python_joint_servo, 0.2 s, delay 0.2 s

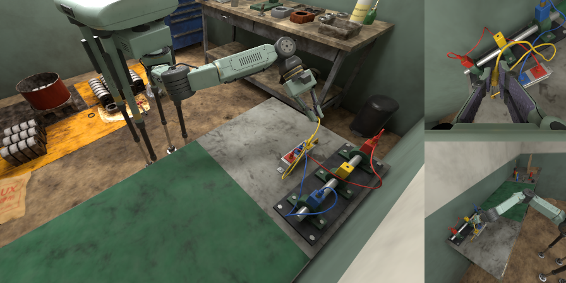R joints 27 109 -84 90 -120 82 108, 913 154 199, 77 -13 -62, -47 -77 -42, 13. Torso joints 612. Base. Camera 1012 -448 637, -48 47 -74, 73 69 -3
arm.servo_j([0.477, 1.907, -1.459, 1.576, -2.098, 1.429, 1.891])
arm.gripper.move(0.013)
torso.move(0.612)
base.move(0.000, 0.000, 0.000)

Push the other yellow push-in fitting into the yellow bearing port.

arm.servo_j([0.272, 1.941, -1.702, 1.231, -2.298, 1.395, 1.639])
arm.gripper.move(0.000)
